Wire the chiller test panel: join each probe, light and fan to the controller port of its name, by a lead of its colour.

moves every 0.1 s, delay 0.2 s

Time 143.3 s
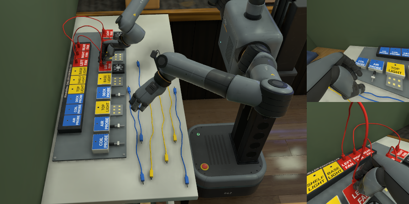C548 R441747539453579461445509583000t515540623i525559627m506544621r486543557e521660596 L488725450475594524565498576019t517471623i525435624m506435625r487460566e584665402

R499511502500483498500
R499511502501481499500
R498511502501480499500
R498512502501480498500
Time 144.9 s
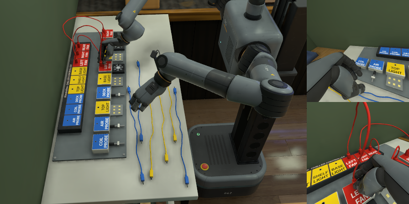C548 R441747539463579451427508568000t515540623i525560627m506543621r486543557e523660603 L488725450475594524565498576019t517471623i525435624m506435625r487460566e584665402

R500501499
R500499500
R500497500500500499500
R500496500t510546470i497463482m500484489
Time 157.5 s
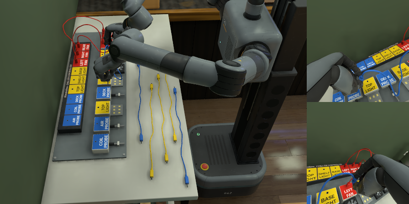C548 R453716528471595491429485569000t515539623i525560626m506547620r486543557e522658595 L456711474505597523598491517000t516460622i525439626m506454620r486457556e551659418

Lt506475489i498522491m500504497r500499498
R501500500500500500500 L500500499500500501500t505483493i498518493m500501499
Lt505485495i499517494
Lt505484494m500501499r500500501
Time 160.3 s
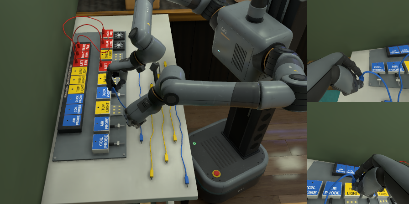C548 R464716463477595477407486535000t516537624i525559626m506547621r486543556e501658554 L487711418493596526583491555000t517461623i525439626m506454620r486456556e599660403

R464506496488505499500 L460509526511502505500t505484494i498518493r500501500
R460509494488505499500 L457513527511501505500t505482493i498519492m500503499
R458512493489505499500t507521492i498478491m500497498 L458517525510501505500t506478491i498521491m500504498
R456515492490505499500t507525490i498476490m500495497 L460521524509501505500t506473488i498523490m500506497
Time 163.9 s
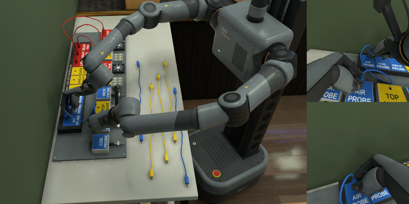C548 R415746456472580447415505552000t517538624i525559626m506542619r486543556e496687543 L447747445480580557588488547000t517461623i525440626m506457620r486457556e564692416

R499505500t510547470i497461478m500488491 L499507501500499499500t509454470i497535481m500513490
R498507500500495500500 L500509502500494499500
R498509501501488500500 L501512502500489499500t509456471i497537480
R497511502501485499500 L502511503500486499500
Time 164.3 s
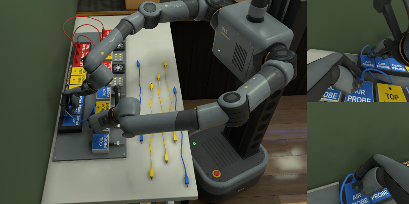C548 R416746456473580446414505551000t517539623i525559627m506541619r486543556e495688544 L447748446480580557587487548000t517460623i525439626m506458619r486457556e563691416

R497512501500486499500 L503513503500487499500
R498513500500496499500 L500514501500496499500
R501514498501507499500 L499515498499508498500
R501515497502514499500 L498515497499514498500
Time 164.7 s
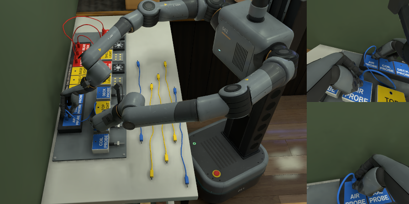C548 R415747457483579442406505535000t517539623i525560627m506541619r486543556e494689548 L447749446468579552577489563000t517459623i525439626m506458619r486457556e563683417

R501515497502514499500 L497516497499514498500
R499511500501504499500t510544472i497458477 L498516500500504498500t509454468i497534483
R497507501500492499500 L501517503500493498500
R495508502500486499500 L501515504500487498500
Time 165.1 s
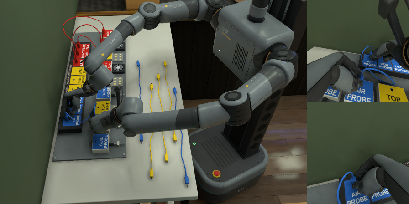C548 R416750456473580446413504550000t517541623i525561627m506541618r486543556e495689544 L447749445477579557586489550000t517459623i525439626m506459619r486457556e564692416

R495508501501486499500t509542473i497457475m500491493 L502514502500486497500
R496505500501490499500 L501511501500491497500
R497501499 L500508500
R498498499 L500504500
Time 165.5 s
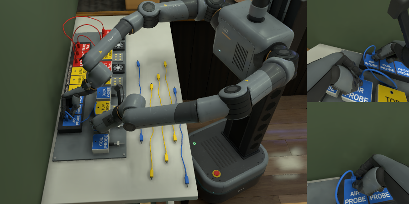C548 R416750457483580442406505534000t518541623i525562627m506538616r486543556e494691549 L447750446467579552576489564000t516458622i525438627m506458619r486457556e563682418

R498494499 L500501500499500498500
R498493500t508537478i497459478m500495496 L500500500e499493503
R499493500t507534482i497461480m500497498 L501499500e499495502
R499493500t508538478i497459478m500495496
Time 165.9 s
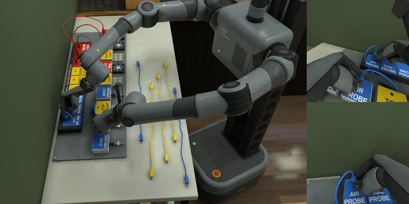C548 R415749456486581442405506532000t517541623i525561627m506537616r486543556e494690549 L447750446468579552575488565000t516458622i525438627m506458619r486457556e562680418

R499493500t509542473i497457475m500493494
hold
hold
Li497536482m500514490
hold
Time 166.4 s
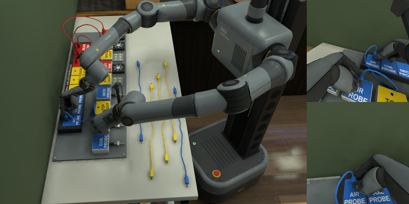C548 R415749456486581443405506532000t517541623i525561627m506537616r486543556e494690549 L447749446468580551575488565000t516458622i525438627m506458619r486457556e562680418

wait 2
R500496500t505525489i498474490m500496497 L502500500
R501499500t500502500i500497500m500499500
R501500500t500499500i500501500m500501500
Rt500499500i500501500m500502500
R500500500t499498499i500502499m500503500
Rt499498499i500504499m500504500
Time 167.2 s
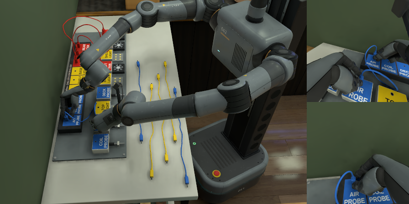C548 R416749457485580442405505532000t518539624i525562628m506538617r486543556e494690550 L447749446468580551575488565000t516458622i525438627m506458619r486457556e562680418

R500498499t499492499i501506497m500515504r500499503
R499496498t499490501i501509498m500520507r500498506
R498495498t499492501i500502498m500520507r500498508
R498496498i500498499m500512504r500499506
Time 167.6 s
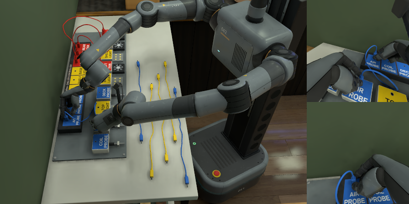C548 R415749456485580442405505532005t518535623i525566626m506547618r487542558e494690549 L447749446468580551575488565000t516458622i525438627m506458619r486457556e563680418

Rm500506502r500500504
Ri500497500m500503501
R501499500m500502501r500500502
Rt500505500i500495500m500496501
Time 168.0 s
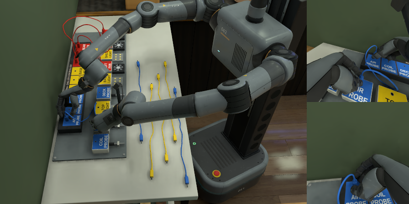C548 R414748456485580442405505532019t517529623i525566625m506563624r487540565e494690548 L447749446468580551575488565000t516458622i525438627m506458619r486457556e563680418

Ri499494500
Ri499494500m500495500
Rt500504500i499494500m500494500
Rt499500500i500499500m500494500
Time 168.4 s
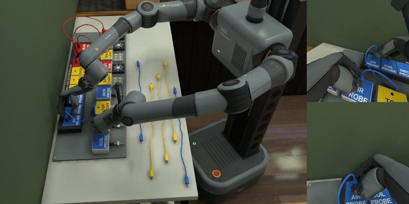C548 R415748456485580442405505532011t517533624i525561625m506560625r487540567e494690548 L447749446468580551575488565000t516458622i525438627m506458619r486457556e563680418

Rt501509498i500494498m500496498r500500499
Rt504529487i499484493m500487492r500500497
Rt507543475i498476488m500480487
Rt505535481i498478490m500486492r500500497
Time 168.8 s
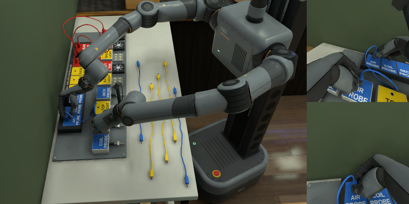C548 R415748456485580442405505532006t517534624i525559625m506556624r487540566e494690549 L447749446468580551575488565000t516458622i525438627m506458619r486457556e563680418

R500499499t506536479i498475488r500500497
Rt508537477i498472486m500491494r500500497
Rt509541473i497469483m500489492r500500497
Rr500500497
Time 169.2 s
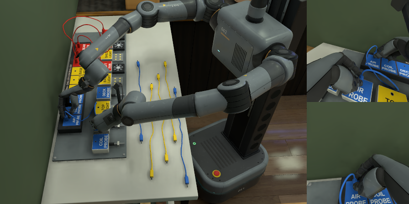C548 R415748456485580442405505532000t515539622i525560625m506546619r487541562e494690549 L447749446468580551575488565000t516458622i525438627m506458619r486457556e563680418

Rt510542473i497467483m500487492
R499500500r500501497 L501501500
R499501500
R500503500500504500500t510543472i497466482m500487492
R501505500500510500500r500501499 L501502500
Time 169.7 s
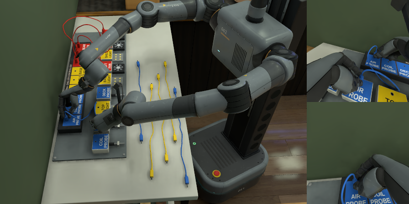C548 R415748456485580442405506532000t515540622i525560626m506545619r487541558e494690548 L447749446468580551575488565000t516458622i525438627m506458619r486457556e562680418

R502507499500514500500 L501503500
R502508499501515500500
R501509499501509500500t510543473i497464482m500487492r500501500 L500504500
R499510500501497500500
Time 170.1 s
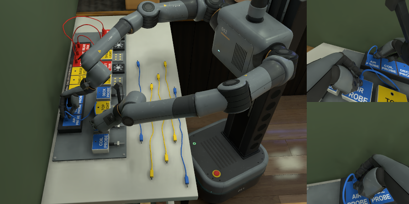C548 R415748456477580444411506545000t515540621i525560626m506545619r486542557e495689544 L448749446468580551575488565000t516458622i525438627m506458619r486457556e562680418

R497511501501488499500
R497512501501485499500t510544472i497463480m500486491 L500504500
hold
R499513500501503499500
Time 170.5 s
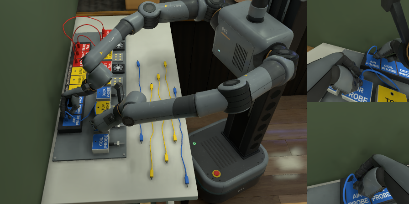C548 R415748456480580443408505540000t516540622i525560626m506544619r486543557e494690547 L448749446468580551575488565000t516458622i525438627m506458619r486457556e562680418

R500513499501512499500
R501513499501515499500t510546469i497466483m500487490 L500505500
hold
R498513500501497499500
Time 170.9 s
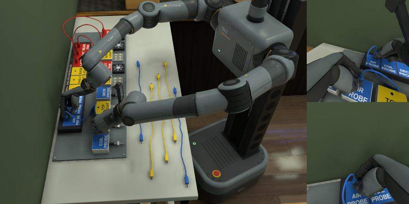C548 R415748456476579444411505545000t516540622i525560626m506544620r486543557e495689544 L448749446467580551575488566000t516458622i525438627m506458619r486457556e562680418

R497514501502489499500 Lt510456469i497537481
R496514501502485498500
R497514501501491498500
R498514500501503499500
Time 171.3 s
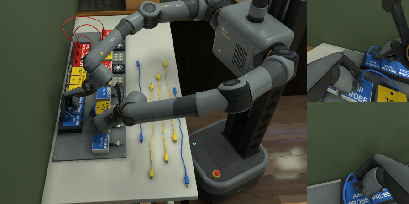C548 R416748456479579443408504540000t516541622i525561627m506544620r486543557e494690547 L448749446467579551575489566000t516458622i525438627m506458619r486457556e562680418

R500514499502512499500
R500514499502515499500
R500512500501513499500 L500504500
R499509500
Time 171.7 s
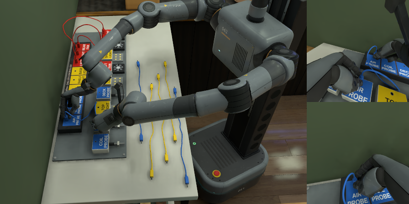C548 R416748455476579444411505545000t516542622i525561627m506544619r486543557e495689544 L448750446467579551575489566000t516458622i525438627m506458619r486457556e562680418

R498505501 L500502500
R497502502 L500501500
R497500502
R498499501 L500500501
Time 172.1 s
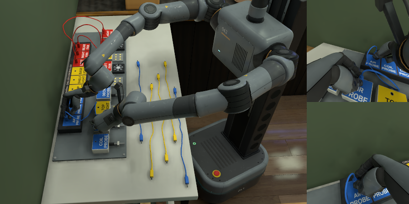C548 R416748455472580446415505552000t516542622i525561627m506544619r486543557e496688542 L448749446468580551575488565000t516458622i525438627m506458619r486457556e562680418

R498499501
hold
R498499502
hold
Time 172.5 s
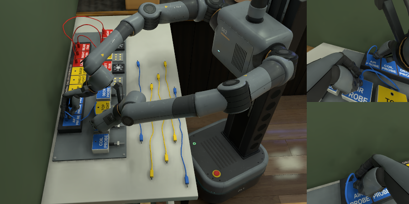C548 R416748455473580447415505552000t516542622i525561627m506544619r486543557e496688542 L447749446468580551575488565000t516458622i525438627m506458619r486457556e562680418

hold
Rt504525488i498481493m500493495 Lt505475488i498520493m500507495
R498500502t500501500i500499500m500499500 Lt500501500i500501500m500501500
Rt500499500i500501500m500501500 Li500499500m500499500
Rt500499500i500502500m500502500 Lt499501500i500499500m500498500
R499501501t499500499m500502500 L500501500t499501499i500499499m500497500
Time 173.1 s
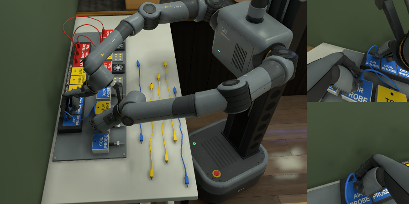C548 R416747455473580447415505552000t516539623i525562627m506544620r486543557e496688542 L447749446468580551575488565000t517460623i525436627m506458620r486457556e562680418

R500499501t499500499i500502499m500503500 L500499499t499502499i500499499m500497500
R501492505501500500500t500492500i501505499m500513503r500499504 L503491493t499508500i500496498m500486503r500501504
R503482511502500499500i500503499m500516504r500498506 L505481488498500500500t499510501i500496498m500482505r500501505
R505471515504499499500i500501499m500514504r500498507 L507469486495501499500i500499498m500484504r500501505
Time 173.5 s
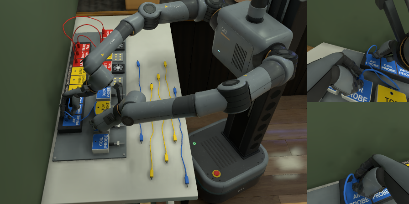C548 R415747456472580447415505552002t516537622i525564626m506547620r486543557e495687543 L448749446469580551575487565000t518461622i525434626m506456619r486457556e563679418

R506463516507498499500t501497501i500498499r500499505 L508461487492502498500t500504501i500503499m500491502r500501505
R506457516511498498500m500504501r500499504 L507454488490502497500i500504500m500496501r500501505
R507455516513498497500 L507451489487503496500r500501504
R508454516515497497500 L508451491485504495500
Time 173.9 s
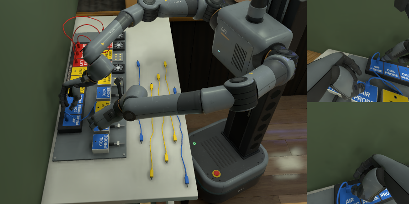C548 R417734463474584453414502551019t517529623i525566625m506563624r487541564e495678550 L451735440471584545576491565019t517470623i525433624m506437624r487459563e568670416

R509456519517497497500 L509454492483504495500i500501500r500500501e505469511
R512462522518496497500 L510460494482504495500
R514469525518496497500 L512468496482504494500
R516476528518497497500 L514477497482504494500
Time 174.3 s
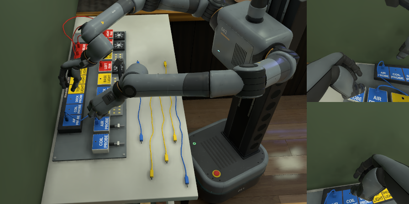C548 R421715471479594473412494547020t517529624i525565625m506564624r487540566e497668551 L454715435479594526579500562018t517471623i525435624m506436624r487460566e571657420

R519482530518497496500 L515482498483504495500
R524490534518497496500 L517489499483504495500
R528496538518497497500 L518496501483504495500
R529502540517497497500 L519502503483504495500
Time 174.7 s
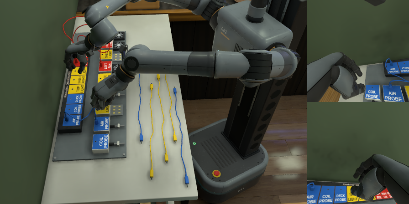C548 R429706484485599498409487540020t517529624i525565625m506564624r487540566e499660558 L461706433488599503583509555018t517471623i525435624m506436624r487460566e573649424

R529507541516497497500 L519506504484504495500
R530512540516497496500 L518511504485503495500
R531515538515497497500 L518515504485503495500e501488512
R530519536515498497500 L518517504486503495500e500489513
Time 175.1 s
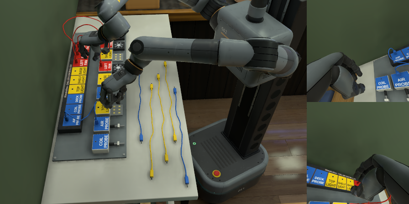C548 R441707502488597521407481532020t517529624i525565625m506564624r487540566e501656570 L469707433494598479587515547018t517471623i525435624m506436624r487460566e576643427

R530521536515498497500 L517519505486503496500
R530523535514497497500 L516522505487503496500
R530525534514497497500e505499516 L516524505487503495500
R530527533514498497500 L515526505487503495500
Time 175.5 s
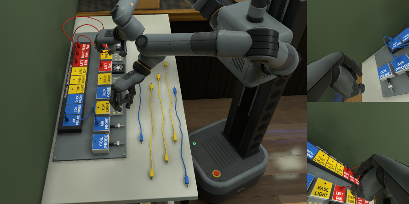C548 R454714519490591541405479524020t517529624i525565625m506564624r487540566e504656580 L477714435499591459590519540018t517471623i525435624m506436624r487460566e575639432

R531529531514498497500 L514528506487503496500
R530531529514498497500e501498500 L512531507486503496500
R530533528514498497500e501493491 L511533507486503496500
R528535526513498497500e498495485 L510536507487503496500
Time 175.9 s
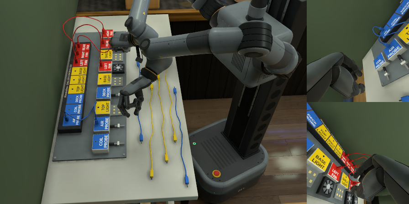C548 R467726533491581558404479515020t517529624i525565625m506564624r487540566e505655583 L483725436502581442593520532018t517471623i525435624m506436624r487460566e569640439

R526537523513498497500 L510537507488503496500
R522537519512498498500 L508537505489503496500
R516534514511498498500 L505535504490503497500
R509528508508499498500 L503529503492502498500
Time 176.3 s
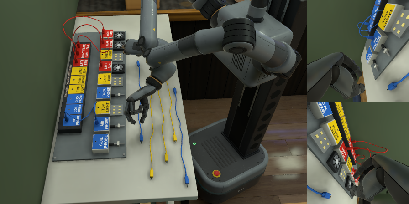C548 R479740545492568573402480508020t517529624i525565625m506564624r487540566e502657576 L487739439504568427595520523018t517471623i525435624m506436624r487460566e560646449

R504520503505499499500 L502521502495501498500
R502510501 L501511501
R502503500
R501500500
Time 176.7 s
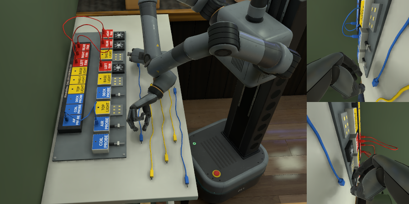C548 R482751548491560580402481504020t517529624i525565625m506564624r487540566e499662570 L488750440504560420596518519018t517471623i525435624m506436624r487460566e554653453

hold
hold
hold
hold
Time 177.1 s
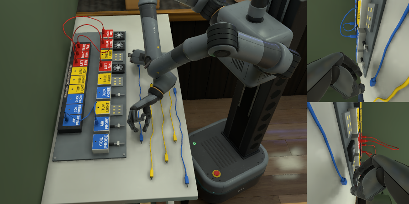C548 R483751548491560579402481504020t517529624i525565625m506564624r487540566e499662570 L488750440504561421596518519018t517471623i525435624m506436624r487460566e554653453

L499500500
hold
hold
hold
R500502500500497500500 L501502499
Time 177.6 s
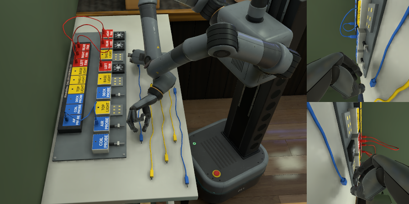C548 R483751548491560579402481504020t517529624i525565625m506564624r487540566e499662570 L488750440504561421596518519018t517471623i525435624m506436624r487460566e554653453

R500505500500495500500 L502505497
R500509500500493500500 L503509497
R500513500500493500500 L503513497
R499513500500495500500 L502513498
R499511500500497500500 L501511499
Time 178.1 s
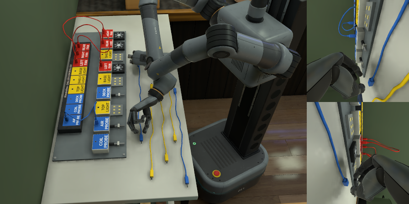C548 R482754548485560578402481496020t517529624i525565625m506564624r487540566e498663569 L489753439504561421596519519018t517471623i525435624m506436624r487460566e553655453

R500509500 L501509500
R501507500t500503500i500496500m500498500 L501507500t500498500i500502500m500502500
R500504500t500505500i499494500m500496500 L500504500t500496500i500504500m500504500
R500503500t500505500i499493499m500496500 L500502500t500496500i500504500
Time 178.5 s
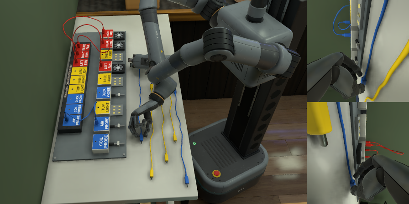C548 R482759548482560578402481492019t517529624i525565625m506564624r487540566e497666567 L489758439504560420596519519018t517471623i525436624m506436624r487460566e551658453

Rt500505500i499492499m500495500 Lt500496500i500504500m500504500
Rt500505500i499491499m500495500 Lt500496500i500505500m500504500
Rt500505500i499491499m500495500 Lt500496500i500505500m500504500
Rt500500499i499493499m500495500 Lt500501500i500501499m500504500
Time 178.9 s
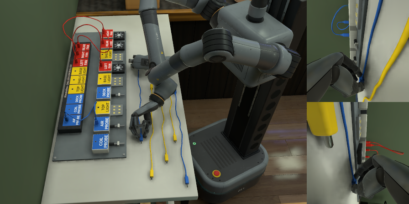C548 R482759548481560578402480492010t517535624i525562626m506559624r487540566e497666567 L489758439504560420596519519009t517466624i525439625m506441624r487460566e551658453

Rt500499500i500495498m500495500 Li500500499m500504500
Rt501504499i499491498m500500499 Lm500504500
Rt501509498i499490497m500500499r500500499 Lt500496499i500503500m500500499
R501503501t501512496i499487496m500498498r500500497 Lt501491498i500505499m500500499r500500498
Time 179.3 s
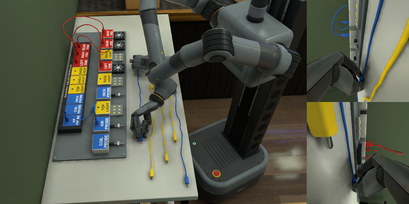C548 R482759548481560578402479492006t516535624i525562626m506553625r487540566e497666567 L489758439504560420596519519007t517467624i525439625m506446624r487460566e551658453

R501501501t501511497 L499499500t501488497i499507498m500502498r500500497
R501498501t502510497r500500497 L499496500i499507498
R501493501r500500497 L500491500t502493498m500501500r500500497
R501487501t503509497m500500501 L500486500t502495499r500500497
